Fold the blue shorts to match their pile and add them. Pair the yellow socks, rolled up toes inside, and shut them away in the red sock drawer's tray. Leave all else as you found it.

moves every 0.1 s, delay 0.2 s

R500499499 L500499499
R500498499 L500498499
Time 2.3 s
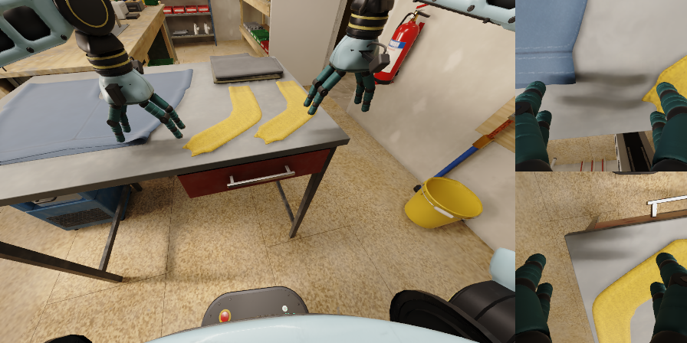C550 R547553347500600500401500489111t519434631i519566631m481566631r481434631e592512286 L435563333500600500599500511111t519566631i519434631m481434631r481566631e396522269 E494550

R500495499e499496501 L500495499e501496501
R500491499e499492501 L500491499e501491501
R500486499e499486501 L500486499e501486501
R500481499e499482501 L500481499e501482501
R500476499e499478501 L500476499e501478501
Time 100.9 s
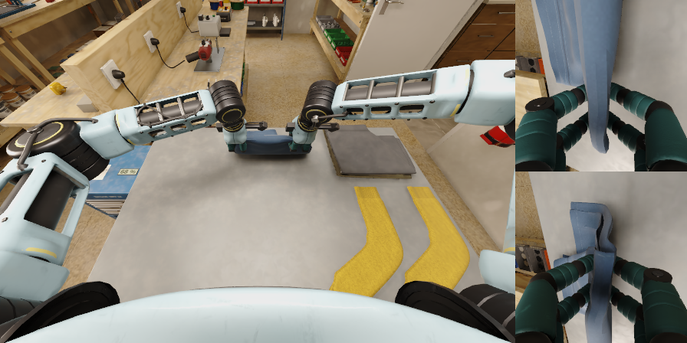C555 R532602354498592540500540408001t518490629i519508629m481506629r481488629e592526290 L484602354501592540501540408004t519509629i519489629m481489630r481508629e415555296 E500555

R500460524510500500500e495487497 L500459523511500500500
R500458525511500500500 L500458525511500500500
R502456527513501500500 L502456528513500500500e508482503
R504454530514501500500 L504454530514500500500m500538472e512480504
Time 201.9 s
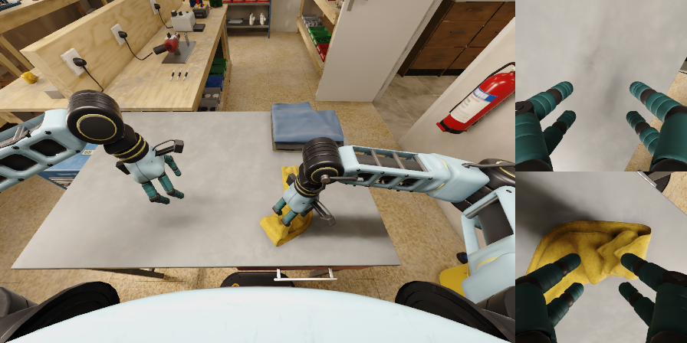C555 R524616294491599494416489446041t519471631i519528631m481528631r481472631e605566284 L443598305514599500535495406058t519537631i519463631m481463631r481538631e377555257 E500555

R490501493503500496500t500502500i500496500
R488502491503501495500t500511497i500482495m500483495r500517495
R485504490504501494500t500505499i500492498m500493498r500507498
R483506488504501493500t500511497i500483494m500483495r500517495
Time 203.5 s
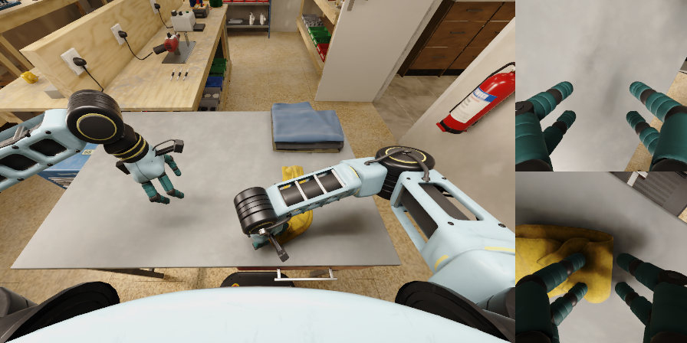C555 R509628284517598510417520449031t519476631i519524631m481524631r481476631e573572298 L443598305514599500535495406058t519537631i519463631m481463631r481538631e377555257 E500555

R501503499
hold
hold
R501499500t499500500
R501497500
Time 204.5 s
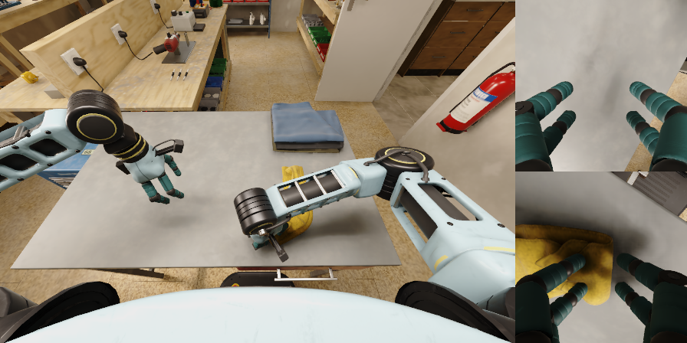C555 R509628284517598511417520449031t518476631i519524631m481524631r481476631e573572298 L443598305514599500535495406058t519537631i519463631m481463631r481538631e377555257 E500555

R497489497
R494491495
R491495493
R491502493
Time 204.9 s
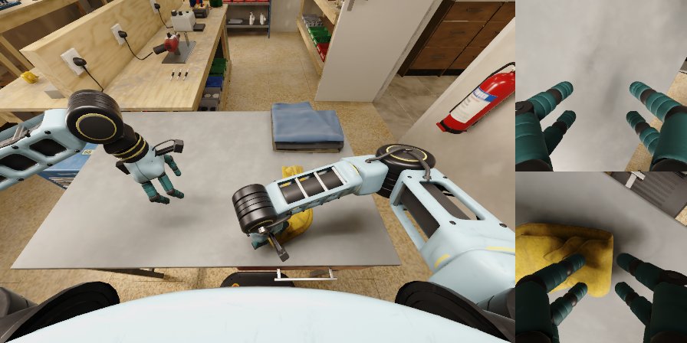C555 R508624284517598510417520449031t519476631i519524631m481524631r481476631e572571299 L443598305514599500535495406058t519537631i519463631m481463631r481538631e377555257 E500555

R495509495
R500513499
R505513501
R507511502
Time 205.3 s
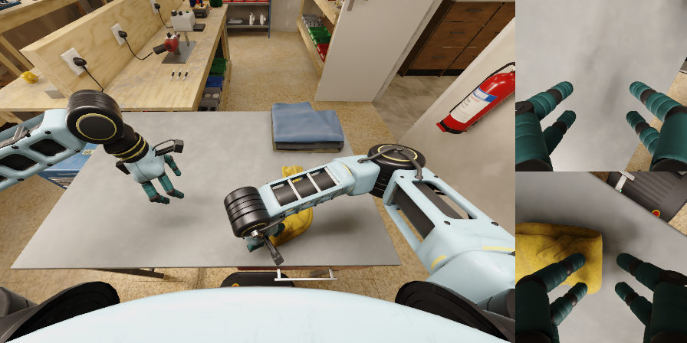C555 R505624282517598511417520449031t519476631i519524631m481524631r481476631e568572299 L443598305514599500535495406058t519537631i519463631m481463631r481538631e377555257 E500555

R506508502
R505506502501500500500
R505504502
R505503501
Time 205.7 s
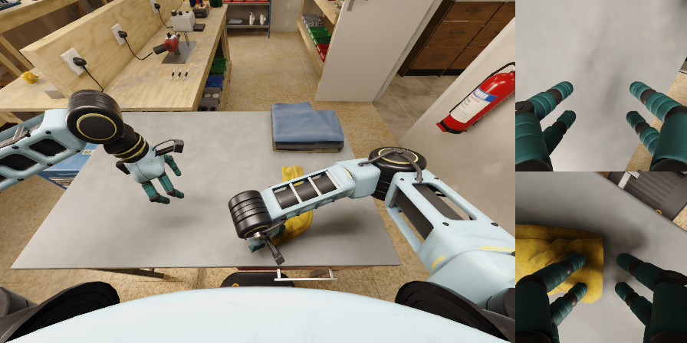C555 R506629283517598510417520449031t519476631i519524631m481524631r481476631e570573299 L443598305514599500535495406058t519537631i519463631m481463631r481538631e377555257 E500555

R504502501
hold
Rt499500500
hold
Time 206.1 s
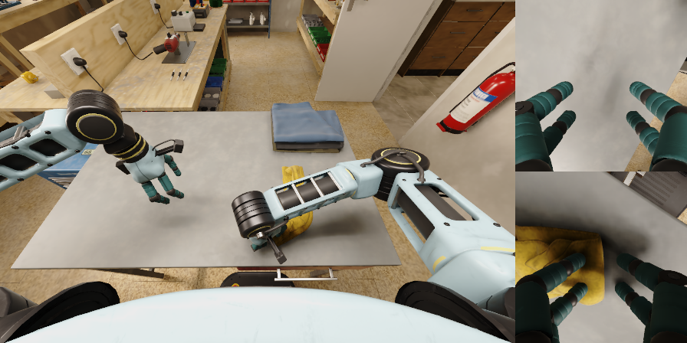C555 R508630284517598511417521449031t519476631i519524631m481524631r481476631e572573298 L443598305514599500535495406058t519537631i519463631m481463631r481538631e377555257 E500555

hold
Rr500499500
R502501500t500505500i500496500m500495500r500505500
R503502501
R504502501t501505500i500496500m500495500
R505502501t501505500i500496500m500495500r500505500
R505502501t500505500i500496500m500495500r500505500
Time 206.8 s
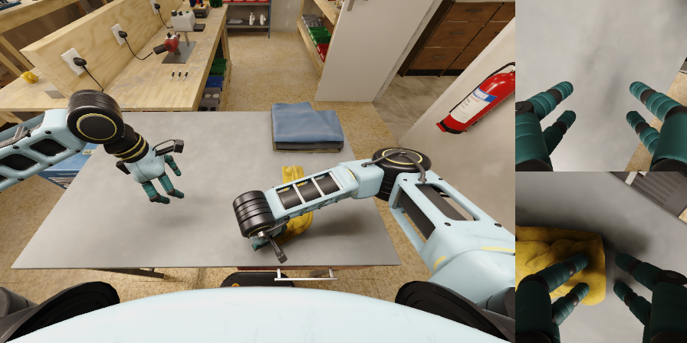C555 R508630284517598511417521449025t518480631i519521631m481521631r481479631e572573298 L443598305514599500535495406058t519537631i519463631m481463631r481538631e377555257 E500555

R505502502t500504500i500496500m500496500r500505500
R504502502t500504500i500497500m500496500r500505500
R504502501t500504500i500497500m500496500r500504500
R504502501t500504500i500497500m500496500r500504500
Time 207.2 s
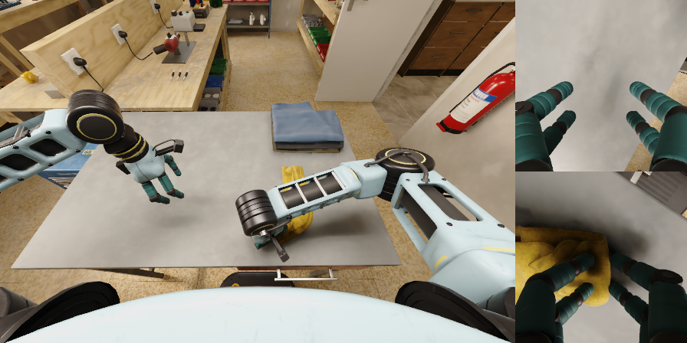C555 R509630285517598511417521449015t518486631i519517630m481516631r481484631e574573298 L443598305514599500535495406058t519537631i519463631m481463631r481538631e377555257 E500555

R504502501t500504500i500497500m500496500r500504500
R504502501t500504501i500497501m500496501r500504501
Rt500504501i500497501m500496501r500503501
R503499501499500501500t500504501i500502501m500495500r500503501
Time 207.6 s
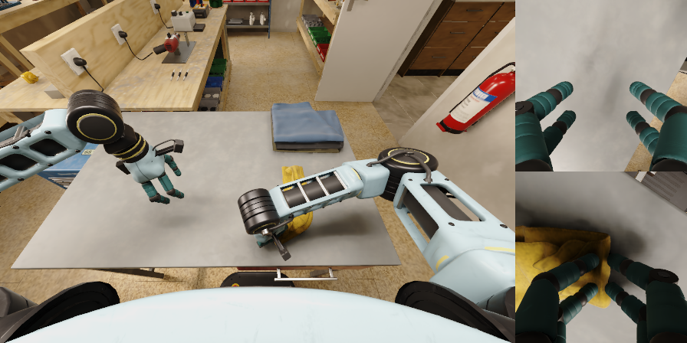C555 R511630286518598511417521449005t519492630i519513630m481511631r481490630e575573298 L443598305514599500535495406058t519537631i519463631m481463631r481538631e377555257 E500555

R504494501498500502500t500505500i500502500m500493499r500504500
R506490502497500504500t500506500m500492499r500505500
R508486503497500505500m500492499r500506500
R508484503497500506500t500503499m500496498r500507499
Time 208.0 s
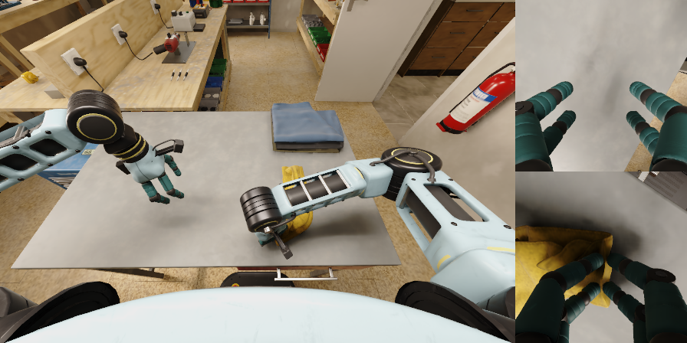C555 R511629286517598511417520449002t519496632i519514632m481509632r481492631e576572298 L443598305514599500535495406058t519537631i519463631m481463631r481538631e377555257 E500555

R508485504497500507500t500507496i500488496m500487494r500512495
R508487504496499507500t500517489i500472486m500470482r500527483
R509488504495499508500t500526482i500460474m500458468r500539469
R509489504493499510500t500528479i500458470m500456463r500541465
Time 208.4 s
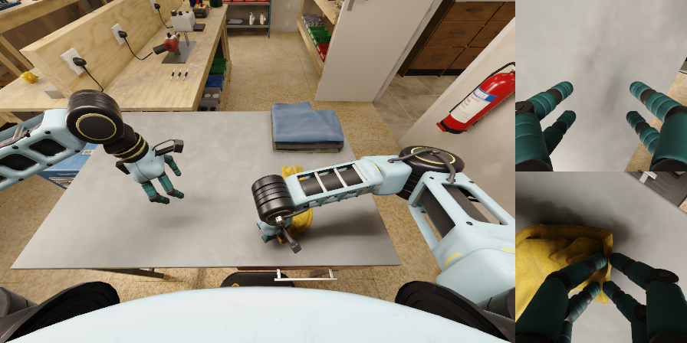C555 R513624287510599507415512448001t519499632i519516632m481509633r481492633e583570296 L443598305514599500535495406058t519537631i519463631m481463631r481538631e377554256 E500555

R509489504493499511500i500458470
R510490505492499512500
R511491505492499513500
R512493506491499514500
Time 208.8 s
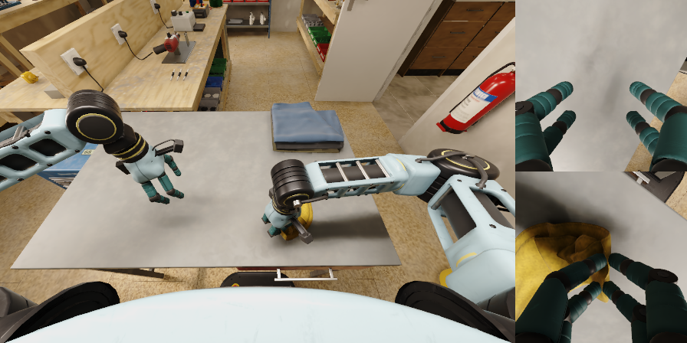C555 R516620289499600499416498446000t518499631i519515631m481508633r481493632e593568292 L443598305514599500535495406058t519537631i519463631m481463631r481538631e377554256 E500555

R512495506490498515500
R513496507490497515500
R514497508489496516500r500540466
R514498509489495516500
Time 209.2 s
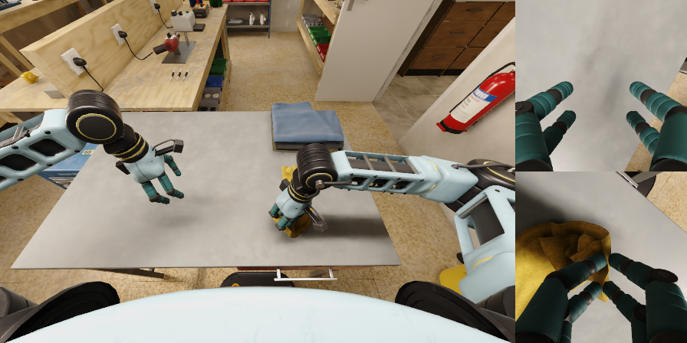C555 R519618291482598488418479446000t518499631i519515631m481509633r481493632e604567284 L443598305514599500535495406058t519537631i519463631m481463631r481538631e377554256 E500555

R515499510489495515500
R516501511490494514500
R517506512491493513500
R517509513491492512500
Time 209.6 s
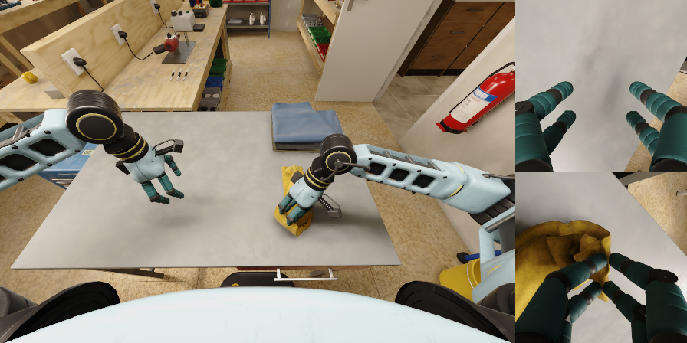C555 R524617294464589472429455447000t519499631i519515631m481509633r481494632e613567275 L443598305514599500535495406058t519537631i519463631m481463631r481538631e377554257 E500555

R516512513492491510500
R514512512493491509500
R513511511494491507500
R512510510495492505500
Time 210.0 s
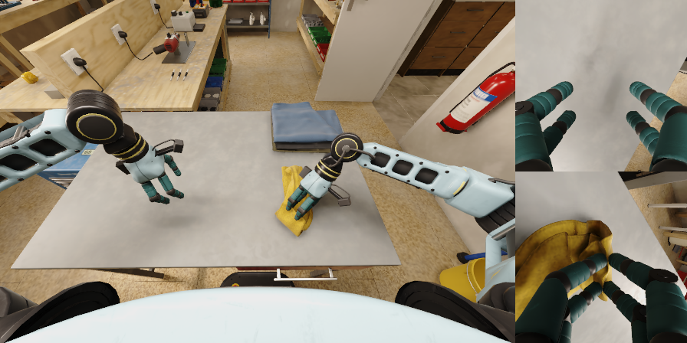C555 R529619298456581460440441446000t519499631i519515631m481509633r481494632e613569273 L443598305514599500535495406058t519537631i519463631m481463631r481538631e377554257 E500555

R511508510495493504500
R509507509496493503500
R507506508497494503500
R506506506498495502500
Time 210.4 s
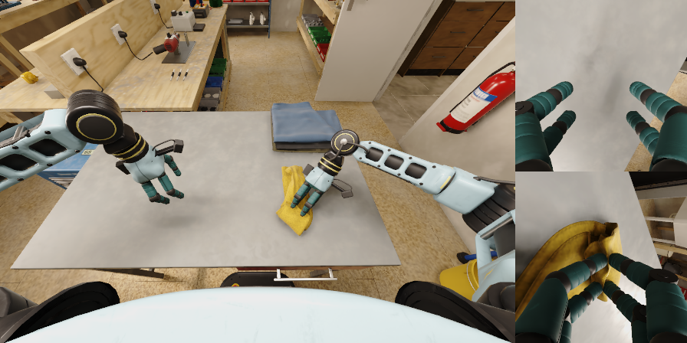C555 R534623303455573449451432446000t519499631i519515631m481509633r481494632e610572276 L443598305514599500535495406058t519537631i519463631m481463631r481538631e377554256 E500555

R506505505498495502500
R505504504
R503502502499498501500
hold
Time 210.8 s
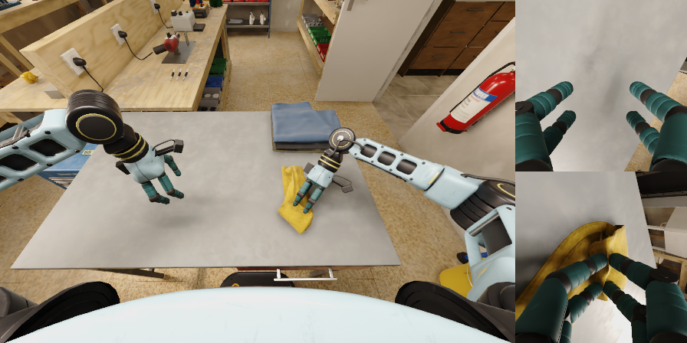C555 R536625305456570444457428445000t519499631i519515631m481509633r481494632e608573278 L443598305514599500535495406058t519537631i519463631m481463631r481538631e377554256 E500555

R500500499
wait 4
R500500500
hold
hold
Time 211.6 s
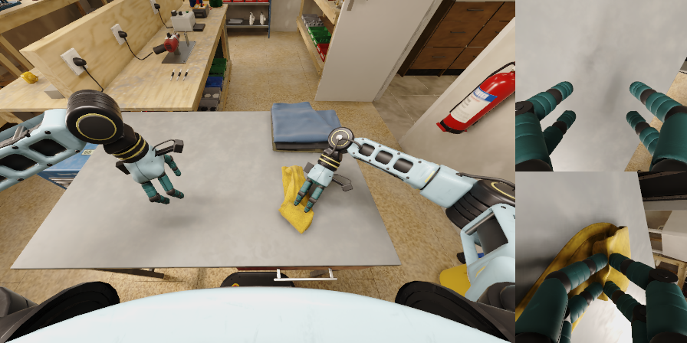C555 R536625306456569443458428445000t519499631i519515631m481509633r481494632e607573278 L443598305514599500535495406058t519537631i519463631m481463631r481538631e377554256 E500555

hold
R501500501504500498500t500527481i500458471m500456465r500539468
R502501502507500495500t500516489i500468482m500467477r500528480
R504501504511500492500t500492498i500492495m500495493r500501495
R504500504513500489500t500475500i500511499m500516497r500481499
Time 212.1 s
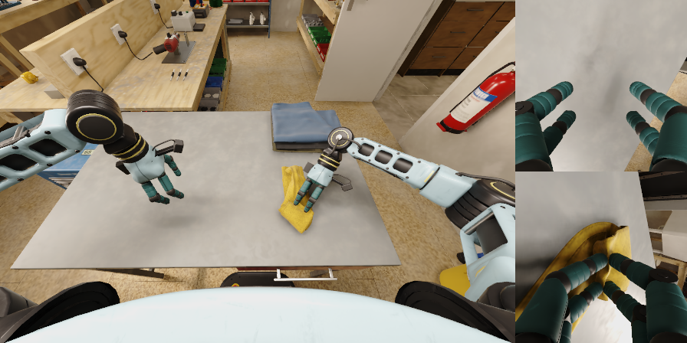C555 R536626306457571444457430443000t519499631i519515631m481509633r481494632e608573278 L443598305514599500535495406058t519537631i519463631m481463631r481538631e377554256 E500555

R504500504516500488500t500473501i500515500m500521498r500477500
R504500504517500486500t500479501i500517502m500521500r500478501
R504500503518500486500t500492500i500508501m500510500r500490500
R504499503518500486500t500499500r500497500
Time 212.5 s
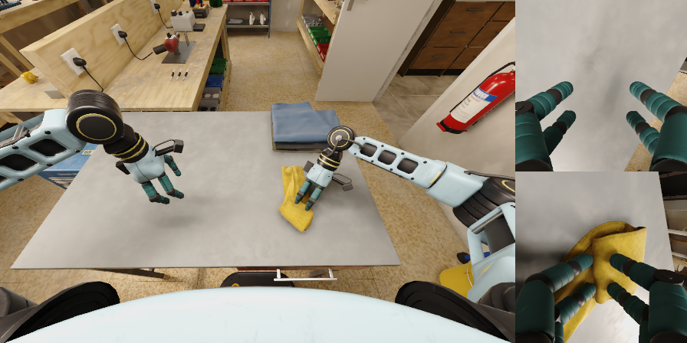C555 R538626308466582455450443435025t519479631i519520630m481519630r481481631e609571278 L443598305514599500535495406058t519537631i519463631m481463631r481538631e377554256 E500555

R503497503518500487500
R502495503516500488500m500499501e501490503
R501493501512500491500t500501500
R501491500508500494500
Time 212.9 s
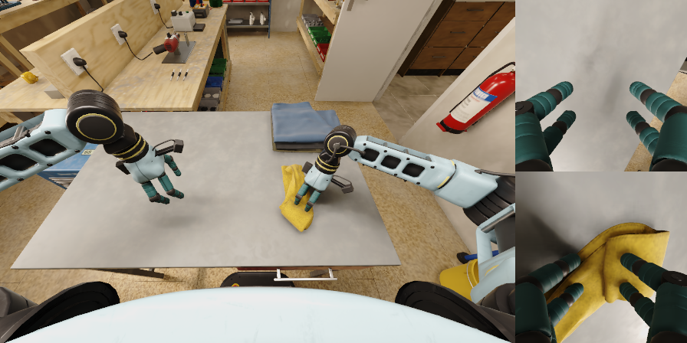C555 R539626310482596477442471424040t519471631i519528631m481529630r481471631e611567278 L443598305514599500535495406058t519537631i519463631m481463631r481538631e377554257 E500555

R501488499506501495500
R501485499506501495500
R499482496507501494500
R497481494508502493500
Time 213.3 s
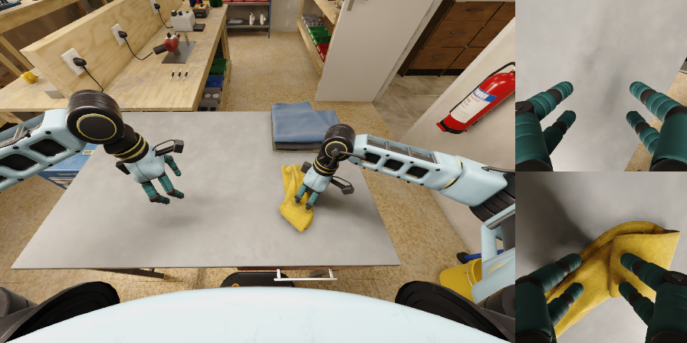C555 R540624311489599487440483422040t519472631i519528631m481528631r481471631e611565278 L443598305514599500535495406058t519537631i519463631m481463631r481538631e377555256 E500555

R492483489509502493500
R489487485508501494500
R488490484506501495500
R490494485504501496500
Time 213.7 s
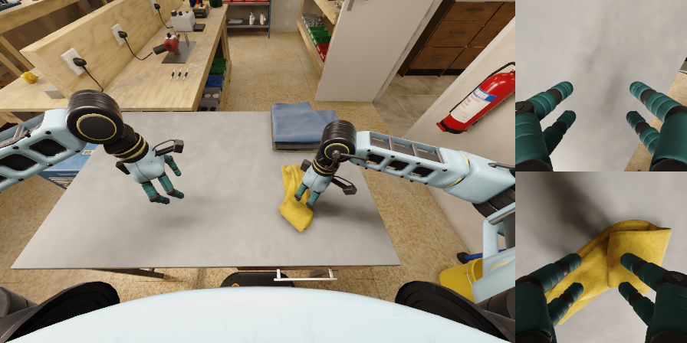C555 R539618309497600496437495422040t519472631i519528631m481528631r481471631e610563279 L443598305514599500535495406058t519537631i519463631m481463631r481538631e377554257 E500555

R494496490
hold
hold
hold
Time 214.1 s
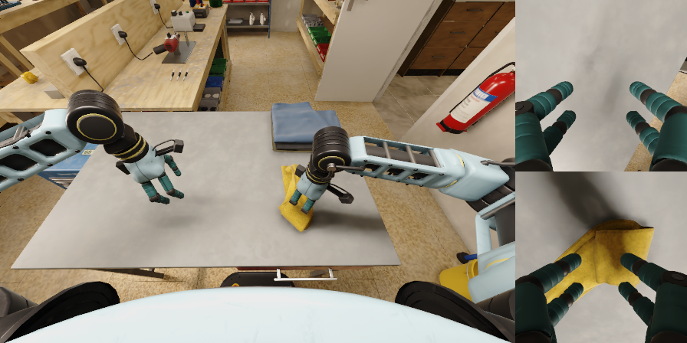C555 R536615305502600503437504423040t519472631i519528631m481528631r481471631e608562282 L443598305514599500535495406058t519537631i519463631m481463631r481538631e377555257 E500555

R498500496501500500500
R495500493502501499500
R493501489503501498500
R491501487503502497500
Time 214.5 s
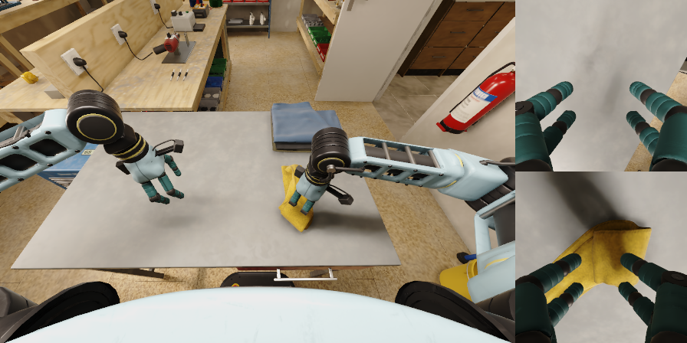C555 R535615304502600503437504423040t519472631i519528631m481528631r481471631e608562282 L443598305514599500535495406058t519537631i519463631m481463631r481538631e377554256 E500555

R490502484504502496500
R488503482505503495500
R487506482506503494500
R487508483507503494500
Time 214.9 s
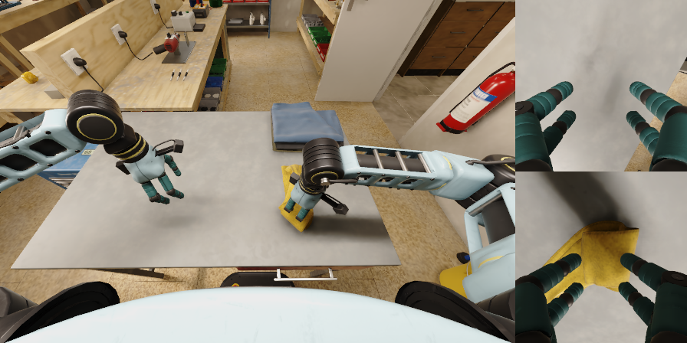C555 R532616300506600508435510425040t519472631i519528631m481528631r481471631e605564285 L443598305514599500535495406058t519537631i519463631m481463631r481538631e377554257 E500555

R489512485507503494500
R491515488507503494500
R493518491506502494500
R495519494506502495500
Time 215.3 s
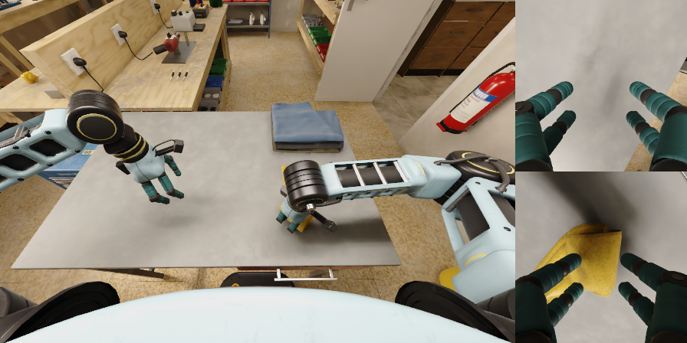C555 R528619294514598516433521429040t519472631i519528631m481528631r481471631e597567290 L443598305514599500535495406058t519537631i519463631m481463631r481538631e377555257 E500555

R498517497504501496500
R500515499
R502512500501500499500e499501500
R502510500
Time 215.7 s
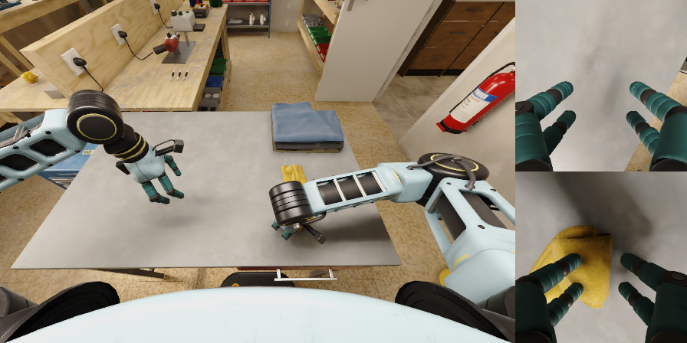C555 R526625293521595521433530432040t519472631i519528631m481528631r481471631e590571293 L443598305514599500535495406058t519537631i519463631m481463631r481538631e377555257 E500555

R502507501501500500500
R502506501
Rr500501500
hold
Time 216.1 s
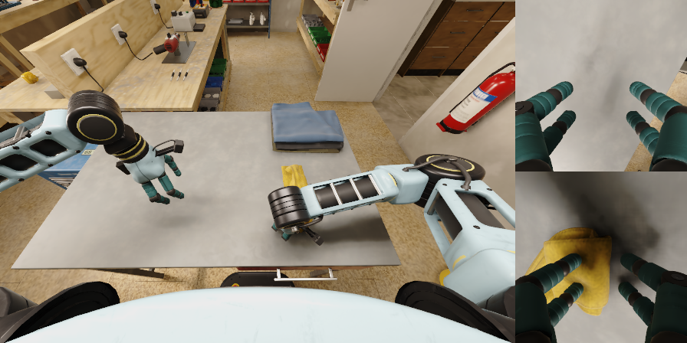C555 R527629293521595522434531432040t519472631i519528631m481528631r481471631e590572293 L443598305514599500535495406058t519537631i519463631m481463631r481538631e377555257 E500555

Rm500501500
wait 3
R503502501t500505500i500496500m500495500r500505500
R503503502
R504503502t500505500i500496500
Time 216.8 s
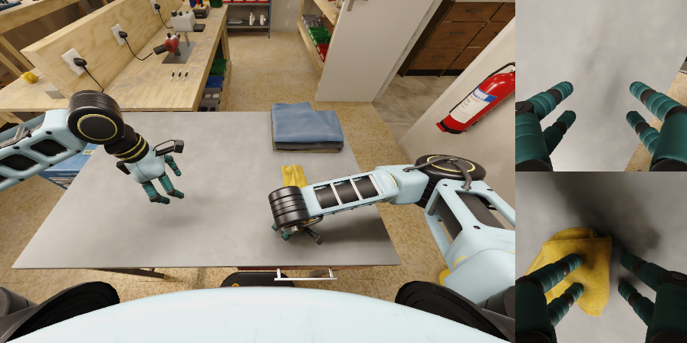C555 R527629294521595522434531432039t519472631i519528631m481527631r481472631e590572293 L443598305514599500535495406058t519537631i519463631m481463631r481538631e377555257 E500555

R504503502t500505500i500496500m500495500r500504500
R504503502t500505500i500496500m500496500r500504500
R504503503t500505500m500496500r500504500
R504503503t500505500i500497501m500496501r500504501
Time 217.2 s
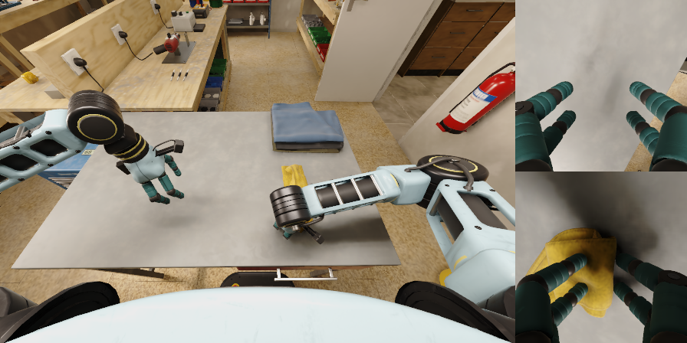C555 R528630294521595522434531432027t519478631i519522630m481521631r481477631e591571292 L443598305514599500535495406058t519537631i519463631m481463631r481538631e377555257 E500555

R504503503t500505500i500497501m500496501r500504501
R504503502t500505500i500497501m500496500r500504500
R505503503t500505500i500496500m500494500r500505500
R505502503t500506500i500495500m500494500r500505500
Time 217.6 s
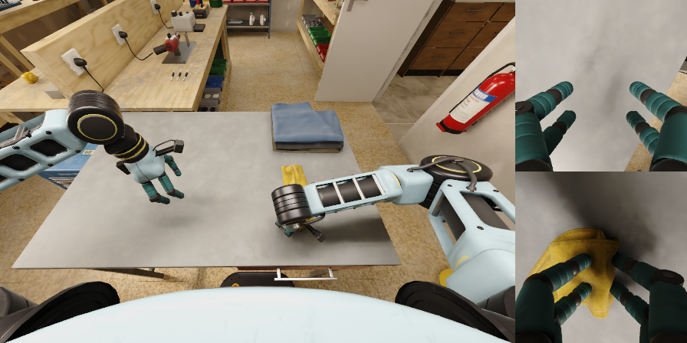C555 R529630296522595522434531432018t519484631i519518631m481517631r481482631e592571292 L443598306514599500535495406058t519537631i519463631m481463631r481538631e377555257 E500555

R504502503t500506500i500495500m500494500r500505500
Rt500501500i500495500m500493499r500505500
R503502501t500499500i500494500m500493499r500505500
R503500501498499502500i500493499m500493499r500505500
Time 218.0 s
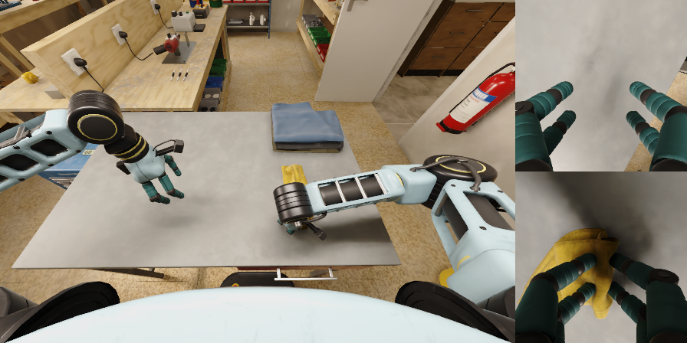C555 R529630297522595523434531432011t519488631i519515632m481512632r481487631e593570292 L443598306514599500535495406058t519537631i519463631m481463631r481538631e377555257 E500555

R504497501497499503500i500493499m500492499r500501500
R504494502496499504500i500493499m500497499
R505492502496499504500i500493499
R505491503495498505500i500493499
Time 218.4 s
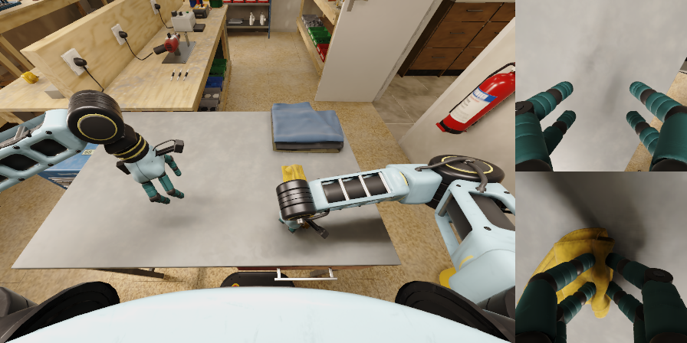C555 R530629297520596521434529431009t519486631i519511632m481510633r481486632e595570291 L443598305514599500535495406058t519537631i519463631m481463631r481538631e377555257 E500555

R505490503494498506500i500493499
R504490504493497506500i500493499
R504489504493496506500i500492499
R505489506492495507500t500513495i500482491m500482491r500518492
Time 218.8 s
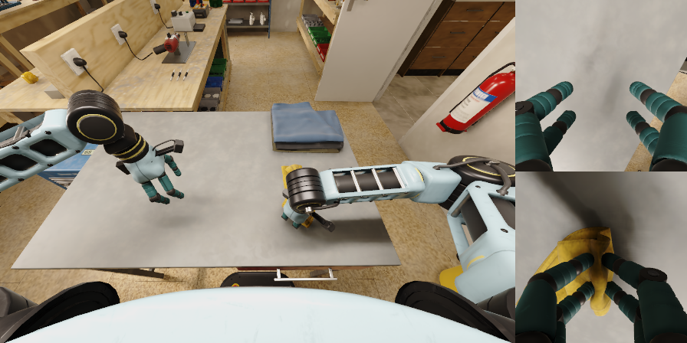C555 R531626298514598515434520428006t519485632i519508632m481510632r481486632e599568288 L443598305514599500535495406058t519537631i519463631m481463631r481538631e377555257 E500555

R506489507491494508500t500523488i500469478m500467479r500533481
R506490509490494508500t500531482i500460465m500459468r500541470
R506491510490493509500t500529482m500460468
R506492511489492509500
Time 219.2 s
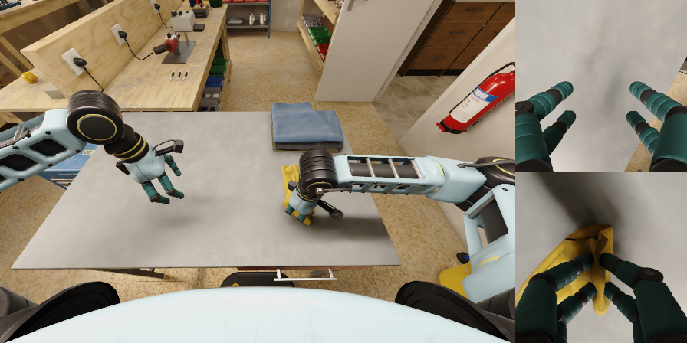C555 R532622300505600505437507422002t519487631i519505632m481508631r481489631e605565285 L443598305514599500535495406058t519537631i519463631m481463631r481538631e377555256 E500555

R505493512488491509500i500461467
R505494513486490508500
R504495513487490508500
R503497509491492506500
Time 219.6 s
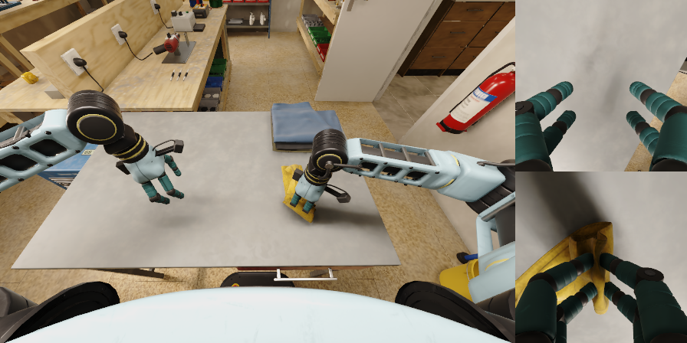C555 R534619304494599488447487416001t519487631i519505632m481508631r481489631e608563282 L443598305514599500535495406058t519537631i519463631m481463631r481538631e377555257 E500555

hold
hold
R500499499500500500500
hold
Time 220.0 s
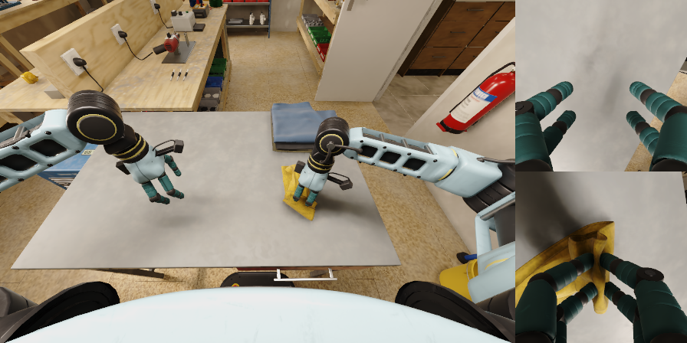C555 R535618307489597480454477414001t519487631i519505632m481508631r481489631e608563282 L443598305514599500535495406058t519537631i519463631m481463631r481538631e377555256 E500555

R500500499
hold
hold
hold
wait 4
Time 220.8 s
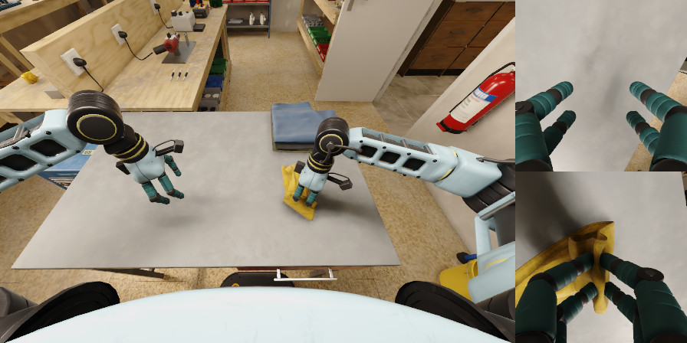C555 R535618307490597480453477414001t519487631i519505632m481508631r481489631e608563282 L443598305514599500535495406058t519537631i519463631m481463631r481538631e377555256 E500555

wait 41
R501499500498499501500
R501499500496499502500
R501499501495499503500
R501499501494499503500
R501499502494498504500
R501499502492498504500
